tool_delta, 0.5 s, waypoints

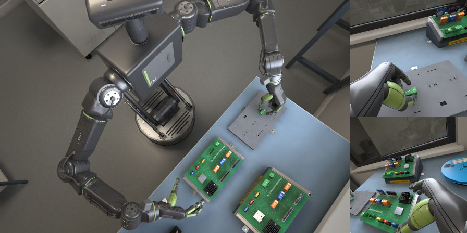R 11 738 -84, 55 53 65, 76 -1 -65, 96, tips 15 -12 123, 21 106 124, 4 106 125, -13 107 122, -28 104 102. L 357 799 252, -28 89 -35, -78 1 63, 14, tips 15 -27 125, 15 -67 126, 6 -43 74, -10 -40 66, -21 -39 59. Base. Camera 842, -6 96 28, 100 6 0

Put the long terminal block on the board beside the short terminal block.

R500500500 L495500510500500500501t500500499i500500500m500500500r500500500l500500500
